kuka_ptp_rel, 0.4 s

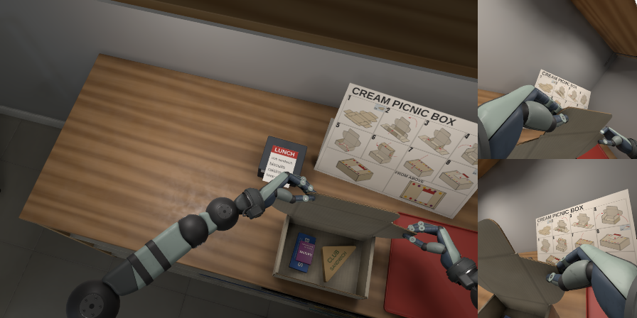R joints 104 58 56 87 -6 -19 -11, 622 -201 1044, 8 92 -37, 100 -9 0, 0, tips 12 33 104, 14 43 105, 3 44 104, -11 44 102. L joints 105 46 68 91 -5 -10 3, 624 54 1146, -1 -98 -17, -100 1 1, 0, tips 12 -33 104, 14 -43 105, 3 -44 104, -10 -44 102. Torso joints 735. Base. Camera 353 148 1952, 36 9 -93, 25 -97 0

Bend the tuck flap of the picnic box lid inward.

R: PTP_REL {A1 -0.02, A2 -0.04, A3 0.00, A4 -0.06, A5 -0.01, A6 -0.03, A7 0.02}
R: SET_index({index_x -0.9, index_y 0.0, index_z 0.6})
R: SET_ring({ring_x 0.2, ring_y -1.3, ring_z -0.1})
L: PTP_REL {A1 -3.82, A2 0.57, A3 -1.18, A4 -0.48, A5 -11.52, A6 -2.33, A7 -13.12}
